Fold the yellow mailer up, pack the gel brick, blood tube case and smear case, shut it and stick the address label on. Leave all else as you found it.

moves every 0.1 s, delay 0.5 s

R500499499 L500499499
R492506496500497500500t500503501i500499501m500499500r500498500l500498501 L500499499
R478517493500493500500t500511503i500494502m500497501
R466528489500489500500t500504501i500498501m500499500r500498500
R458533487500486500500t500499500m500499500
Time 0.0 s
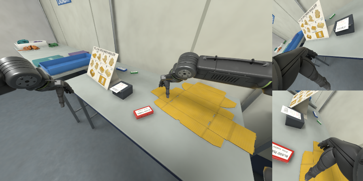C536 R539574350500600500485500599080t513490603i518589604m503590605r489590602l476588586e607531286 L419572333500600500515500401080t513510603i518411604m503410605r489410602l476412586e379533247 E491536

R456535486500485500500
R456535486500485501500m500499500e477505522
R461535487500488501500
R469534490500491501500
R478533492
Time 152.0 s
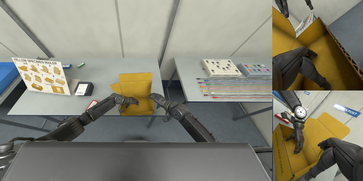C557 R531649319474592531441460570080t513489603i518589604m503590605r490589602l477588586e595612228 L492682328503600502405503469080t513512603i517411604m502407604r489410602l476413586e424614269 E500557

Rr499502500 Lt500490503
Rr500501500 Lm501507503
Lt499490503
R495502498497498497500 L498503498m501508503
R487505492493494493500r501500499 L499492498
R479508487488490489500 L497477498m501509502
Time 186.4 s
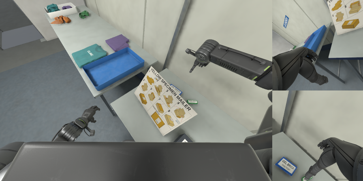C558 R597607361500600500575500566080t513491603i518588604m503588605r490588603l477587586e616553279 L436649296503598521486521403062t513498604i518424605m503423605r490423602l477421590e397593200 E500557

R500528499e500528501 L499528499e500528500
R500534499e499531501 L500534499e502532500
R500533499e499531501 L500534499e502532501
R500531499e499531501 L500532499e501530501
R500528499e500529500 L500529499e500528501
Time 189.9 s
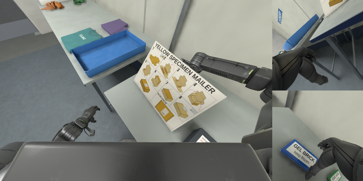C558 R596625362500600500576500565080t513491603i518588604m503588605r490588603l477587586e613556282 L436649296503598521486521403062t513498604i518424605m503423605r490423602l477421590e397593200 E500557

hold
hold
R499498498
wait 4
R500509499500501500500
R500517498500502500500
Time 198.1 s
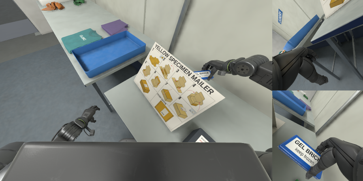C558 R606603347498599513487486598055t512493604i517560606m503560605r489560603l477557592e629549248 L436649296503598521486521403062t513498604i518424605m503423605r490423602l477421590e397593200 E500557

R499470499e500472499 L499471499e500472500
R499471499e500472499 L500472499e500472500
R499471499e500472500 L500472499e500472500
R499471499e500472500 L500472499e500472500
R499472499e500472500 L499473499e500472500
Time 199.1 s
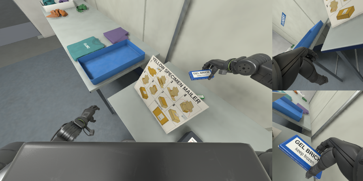C558 R606602347498599513487487598055t512493604i517561606m503561605r489560603l477557592e629549248 L436648296503598521486521403062t513498604i518424605m503423605r490423602l477421590e396592200 E500557

R499472499e500473500 L500474499e501474500
R499474499e500473500 L500475499e501474500
R499477499e500473501 L499478499e502475500
R499483498e500479501 L499484499e502481500
hold
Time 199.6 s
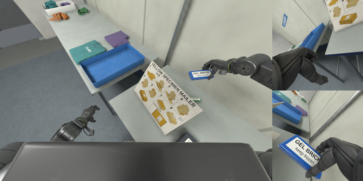C558 R606602347498599513487487598054t513494604i517561606m503561605r489560603l477557592e629549248 L436648296503598521486521403062t513498604i518424605m503423605r490423602l477421590e396592200 E500557

Rt499517502i500489497m501495499r500496499
hold
hold
B499500499
B496499494
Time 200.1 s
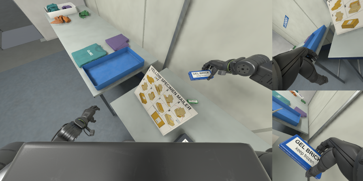C558 R606603347498599513487486598054t513494604i517561606m503561605r489560603l477557592e629549248 L436649296503598521486521403062t513498604i518424605m503423605r490423602l477421590e397593200 E500557

B490496485
B482494473
B473491462
B466490452
B460488443
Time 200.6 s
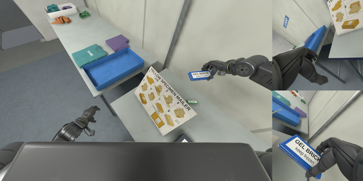C558 R606604347498599513487487598054t513494604i518560605m504560605r489559603l477557592e629549248 L436649296503598521486521403062t513498604i518424605m503423605r490423602l477421590e397593200 E500557

R500498498 B455487435
B451485428
B447485423
B443485419
B441484416
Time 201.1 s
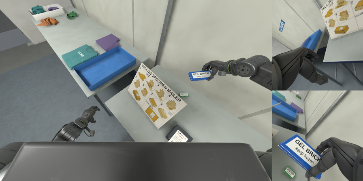C558 R606604346498599513487487598054t513494604i518560605m504560605r489559603l477557592e629549246 L436649295503598521486521403062t513498604i518424605m503423605r490423602l477421590e397593198 E500557

Rt498517503r500497500 B441484415
B441484415
B442484417
B444485420
B448486425
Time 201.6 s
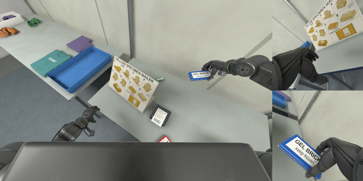C558 R606604347498599513487487598054t513494604i518560605m504560605r489559603l477557592e629549246 L436649296503598520486521403062t513498604i518424605m503423605r490423602l477421590e396593199 E500557

B452487431
B458487439
Rt500517503i500491498r500496499 B464489447
B470490457
B477493467
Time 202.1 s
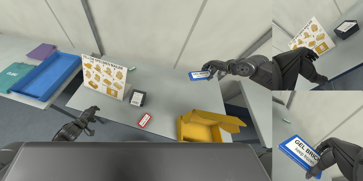C558 R606604347498599513487486598055t512493604i518560605m504560606r489560603l477557592e628549248 L435649296503598521486521403062t513498604i518424605m503423605r490423602l477421590e396593200 E500557

B485495478
B493498488
Rt501517503
hold
hold
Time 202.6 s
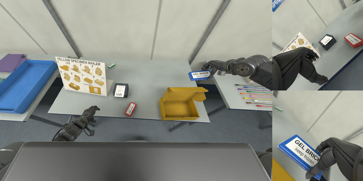C557 R606603348498599514487486598055t512493604i518560605m504560606r489559603l477557592e628549249 L435649297503598521486521403062t513498604i518424605m503423605r490423602l477421590e396593201 E500557

hold
hold
hold
hold
hold
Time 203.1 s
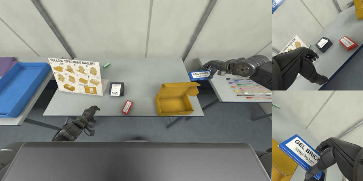C558 R606603347498599513487486598055t513493604i518560605m504560606r489559603l477557592e629549248 L436649296503598521486521403062t513498604i518424605m503423605r490423602l477421590e397593200 E500557

R516499484502496502500
R533499469504492504500
R549498455505488506500
R552499450506488507500
R542505449506493508500
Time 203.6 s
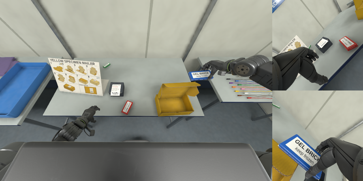C558 R606603347498599513487486598055t513493604i518560605m504560605r489559603l477557592e629549248 L436649296503598521486521403062t513498604i518424605m503423605r490423602l477421590e397593200 E500557

R528514449506501508500
R510525448505510509500e492508448
R496533449503516508500t498517503
R484539460495514502500
R475542473486509496500
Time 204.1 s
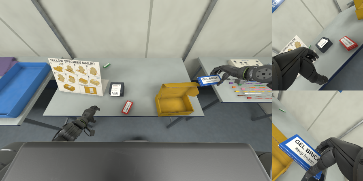C558 R618604336491598517477482596055t513493604i518560605m504560605r489559603l477557592e630550235 L436649296503598521486521403062t513498604i518424605m503423605r490423602l477421590e397593200 E500557

R469543485480504492500
R466545492477502490500
R466545495478502490500
R466544496481502489500
R462544498490502492500
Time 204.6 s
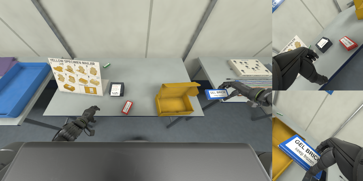C558 R623613317484596524490475596055t512492604i518560605m504560605r489559603l477557592e627551216 L436649296503598521486521403062t513498604i518424605m503423605r490423602l477421590e397593200 E500557

R456545500499501495500
R451546502506500499500
R450545507508499500500
R460541521507499501500
R473535536t500517503m499496499r501497499
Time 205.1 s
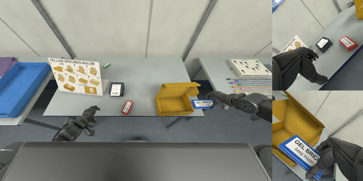C558 R611632311496600496493504600055t512492604i518560605m504560606r489559603l477557592e630548229 L436649296503598521486521403062t513498604i518424605m503423605r490423602l477421590e397593200 E500557

R486529547e484523553
R492526548e482520549
R496526542e481519543
R497529532
R499535519
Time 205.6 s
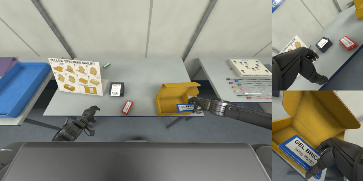C558 R594650314501600498493502600055t512492604i518560605m504560606r489559603l477557592e629556246 L436649296503598521486521403062t513498604i518424605m503423605r490423602l477421590e397593200 E500557

R499539509
R500538502
R500534499
R500525499
R500516499
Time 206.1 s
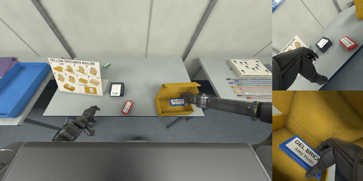C558 R590663331500600500493500600055t513493604i518560605m503560606r489559602l477557592e622565265 L436649296503598521486521403062t513498604i518424605m503423605r490423602l477421590e397593200 E500557

R500510499
R500507499
hold
Rt500513502i499493498m501497499r500498500
Rt500504501i500498500m500499500r500499500
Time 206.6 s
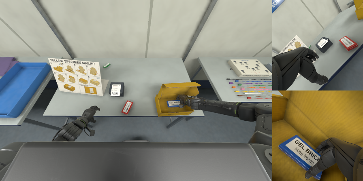C558 R590677333500600500493500600055t513493604i518560605m503560606r489559602l477557592e616576269 L436649296503598521486521403062t513498604i518424605m503423605r490423602l477421590e397593200 E500557

Rt500499500i500501500m500501500r500501500l500501500
R500500499t500499500i500501500l500502500
Rt500499500i500502500m500502500r500502500l500503500
Rt500499500i500503500m500503500r500503500l500503500
Ri500507500m500507500r500507500l500507500
Ri500511500m500512500r500512500l500512500
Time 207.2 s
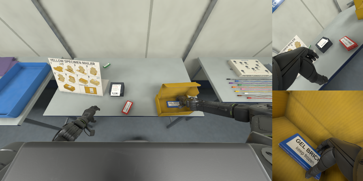C558 R590680333500600500493500600057t513491604i518561606m503561606r489560603l477557592e615579269 L436649296503598521486521403062t513498604i518424605m503423605r490423602l477421590e397593200 E500557

Ri500515500m500515500r500514500l500515499
Rr500513499l500515498
R500499499m500508499
R500499497t500502501m501505499
R500499496t500503501
R500499496t500504501
Rt500504501m500499500
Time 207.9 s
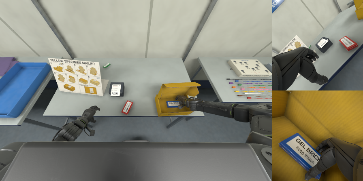C558 R590681333500600500493500600071t513490603i518574606m503573606r489572603l477571592e615579269 L436649296503598521486521403062t513498604i518424605m503423605r490423602l477421590e397593200 E500557

Rt500504500
Rt500504500
Rt500504500m500499500
hold
R500493499
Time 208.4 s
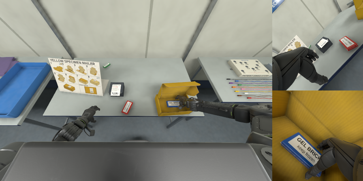C558 R590681333500600500493500600076t513492604i518580606m504582605r489580602l477580590e615579269 L436649296503598521486521403062t513498604i518424605m503423605r490423602l477421590e397593200 E500557

R500483498
R500467496
R500451491e520462489
R502444482
R505446470
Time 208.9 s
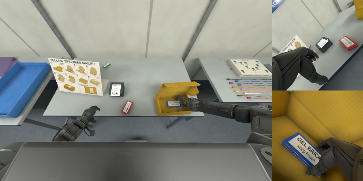C558 R590681332500600500493500600069t513499605i518580606m504580605r489580602l477580590e615579268 L436649296503598521486521403062t513498604i518424605m503423605r490423602l477421590e397593200 E500557

R509455457
R512464446
R500475446500497499500t500494500i500506500m500506500r500506500l499505497
R475485455501492497500t500493499m500507500r500507500l499506497
R450492467502487494500i500505499
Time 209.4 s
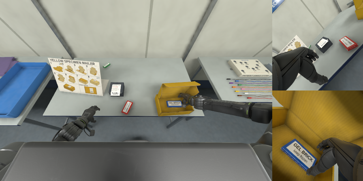C558 R590665329501600500493500600068t513499605i518580606m504580605r489580602l477580590e621569265 L436649296503598521486521403062t513498604i518424605m503423605r490423602l477421590e397593200 E500557

R434497474503484492500
R428498477504482492500e490519528
R427498477504482492500
R427498477504482492500
R428498477504482492500
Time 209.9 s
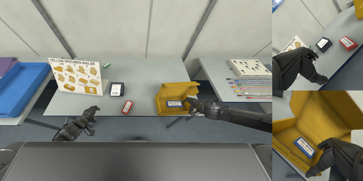C558 R589653312502600501489499599080t513493604i518586605m504586605r489586602l476585587e628558249 L436649296503598521486521403062t513498604i518424605m503423605r490423602l477421590e397593201 E500557

R428499477503482492500e470536545
R428498477504482492500e461539547
R428499477504482492500e454541547
R428498477504482492500e449544541
R432499478503483492500e449546529
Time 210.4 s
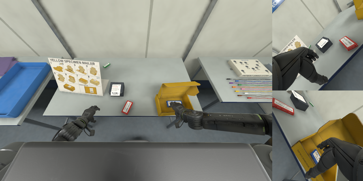C558 R562653302513599508465497594080t513492604i518583606m504587605r489587602l476586587e625565258 L436649296503598521486521403062t513498604i518424605m503423605r490423602l477421590e397593200 E500557

R438498479503485493500e459559493
R445498481503486494500e469570454
R448499482503487495500e468579422
R446499481503486494500e456577409
R441500480504485492500e440567413
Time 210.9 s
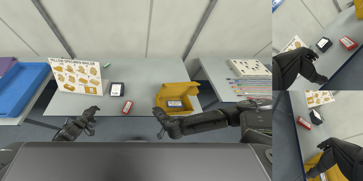C558 R533652294521596518443497582080t513492604i518583606m504587605r489587602l476586587e610581276 L436649296503598521486521403062t513498604i518424605m503423605r490423602l477421590e397593200 E500557

R436500479505484491500e430552427
R438501487503484493500e434534453
R449503506498485498500e451518486
R463507530493487504500e471505517
R477510552487489509500
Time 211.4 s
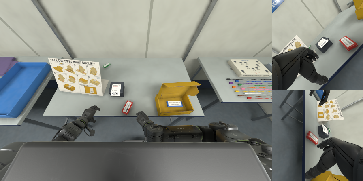C558 R510651287525593526427501569080t513492604i518583606m504587605r489587602l476586587e594608262 L436649296503598521486521403062t513498604i518424605m503423605r490423602l477421590e397593200 E500557

R486512566484490512500
R491511574482491513500
R492511576481492514500
R493510577481493514500
R494514567484495513500
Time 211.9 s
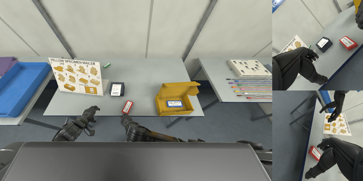C557 R489653288525592529415506553080t513492604i518584606m504587605r489587602l476586587e571622246 L436649296503598521486521403062t513498604i518424605m503423605r490423602l477421590e398593201 E500557

R497524546490497510500
R500534524
R503542509
R504539502
R503526500
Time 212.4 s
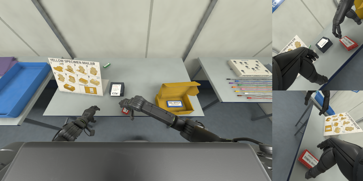C558 R483659314507600506409504540080t513492604i518584606m504587605r489587602l476586587e568617266 L436649296503598521486521403062t513498604i518424605m503423605r490423602l477421590e397593200 E500557

R502513500
hold
hold
hold
hold
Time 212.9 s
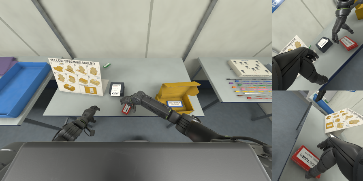C558 R482672323500600500408500538080t513492604i518584606m504587605r489587602l476586587e563615272 L436649296503598521486521403062t513498604i518424605m503423605r490423602l477421590e397593200 E500557

hold
hold
R502499500
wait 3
R501508498
R500516497500499500500
R500521496
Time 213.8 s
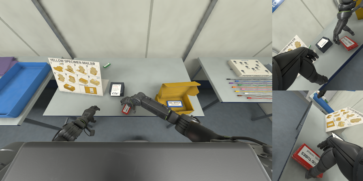C558 R483674323500600500408500539080t513492604i518585606m504587605r489587602l476586587e563615272 L436649296503598521486521403062t513498604i518424605m503423605r490423602l477421590e397593200 E500557

R500518497
R500512498
hold
hold
hold
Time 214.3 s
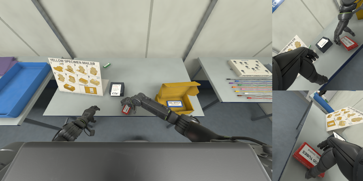C558 R483677323500600500408500538080t513492604i518585606m504587605r489587602l476586587e562615272 L436649296503598521486521403062t513498604i518424605m503423605r490423602l477421590e397593200 E500557

hold
Rt500508501i500497500m500495500r500494500l501498501
R501499499i500497500
Ri500498499m500495500r500494500
Rt500505500i500502499m500495500r500494500
Rt500504500i500503498m500495500r500494500
Rt500504500i500505498m500495500r500494500
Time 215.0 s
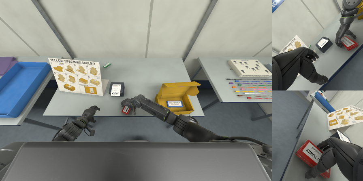C558 R483681322500600500407500538080t513492604i518585606m504587605r489587602l476586587e560615271 L436649296503598521486521403062t513498604i518424605m503423605r490423602l477421590e397593200 E500557

Rt500505500i500508498m500495500r500494500
Rm500495500r500494500
Rt500504500m500495500r500495500
Rt499500500m500495500r500498500l500502499
Rt499499500m500495500r500501500l499503498
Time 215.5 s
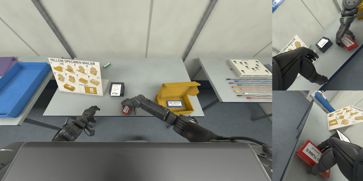C558 R483681322500600500407500538065t513502605i517579607m504579605r489577602l477584588e560615271 L436649296503598521486521403062t513498604i518424605m503423605r490423602l477421590e397593200 E500557

Rt499500500m499500500r500503500
Rt500509500i500496501m499500500
Rt501517499i500493502m500498500l500501500
Rt501520498i500491502m500495499l500499501
Rt501515498m501492499r500499500l500500501
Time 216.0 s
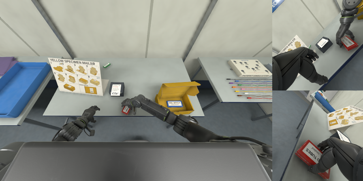C558 R483681322500600500407500538061t513505605i518587605m504572605r489571602l477585587e560615271 L436649296503598521486521403062t513498604i518424605m503423605r490423602l477421590e397593200 E500557

Rt500514498i500494501m501487498r501496500
Rt499514498m501486498r501495500
Ri500496500l500498501
Rt498516498i500498500r500496500
hold
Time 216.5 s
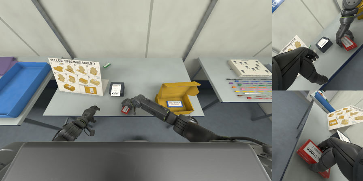C558 R483681322500600500407500538054t514511605i518581607m503575605r489575602l476588586e560615271 L436649296503598521486521403062t513498604i518424605m503423605r490423602l477421590e397593200 E500557

Rl500498501
R501498499
R501493499
R501485499l500499501
R501472499
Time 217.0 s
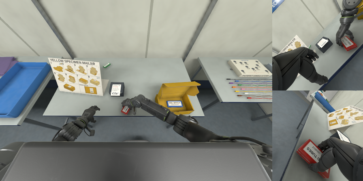C558 R483681322500600500407500538052t514510605i518576607m503573605r489573602l477582589e560615271 L436649296503598521486521403062t513498604i518424605m503423605r490423602l477421590e397593200 E500557

R501459499
R501448499
R504445498500501500500t498517497l500501500
R521455491500506500500
R542469482500511501500
R559481474500515501500l500499501
R567487470501517502500
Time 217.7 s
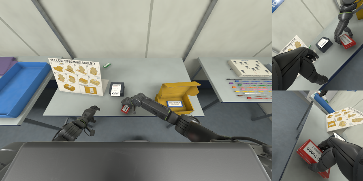C558 R483674322500600500407500538052t514510605i518576607m503573605r489573602l477580590e563615272 L436649296503598521486521403062t513498604i518424605m503423605r490423602l477421590e397593200 E500557

R569488469501518501500
R569489470501519501500
R569491476500520501500l500494502
R571494482500521500500
R573497491499522500500
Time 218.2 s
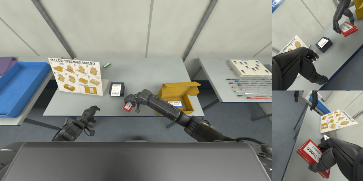C558 R492658318499600501411499546052t514510605i518576607m503573605r489573602l477580590e576614267 L436649296503598521486521403062t513498604i518424605m503423605r490423602l477421590e398593200 E500557

R574499497499523499500
R574500501499524499500
R574500503499524499500
R575500503499524499500
R575500504499524499500
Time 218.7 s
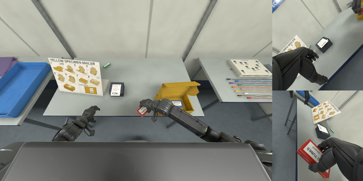C558 R519654309498600502427497568052t514510604i518576607m503573605r489573602l477575591e598609248 L436649296503598521486521403062t513498604i518424605m503423605r490423602l477421590e397593200 E500557

R575500504499524499500
R575500504499525499500
R575500504499525499500t497516498m501488498
R571501503499524499500
R552500502500517499500e510479493
